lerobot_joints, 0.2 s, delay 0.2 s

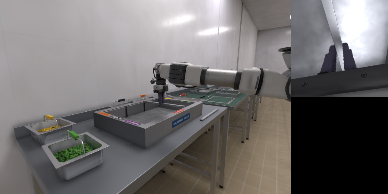R joints -4 96 89 61 83 91 -49, 823 -305 103, 0 -7 -100, -14 -99 7, 15. Torso joints 630. Base. Camera 408 583 312, 51 -84 -17, -86 -52 -2
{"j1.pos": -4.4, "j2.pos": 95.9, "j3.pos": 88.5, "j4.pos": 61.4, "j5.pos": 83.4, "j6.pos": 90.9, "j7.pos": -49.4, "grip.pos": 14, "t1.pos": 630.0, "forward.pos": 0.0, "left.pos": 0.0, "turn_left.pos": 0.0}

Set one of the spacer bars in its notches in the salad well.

{"j1.pos": -5.2, "j2.pos": 95.3, "j3.pos": 88.8, "j4.pos": 61.4, "j5.pos": 83.1, "j6.pos": 91.5, "j7.pos": -46.6, "grip.pos": 0, "t1.pos": 629.9, "forward.pos": 0.0, "left.pos": 0.3, "turn_left.pos": 0.0}
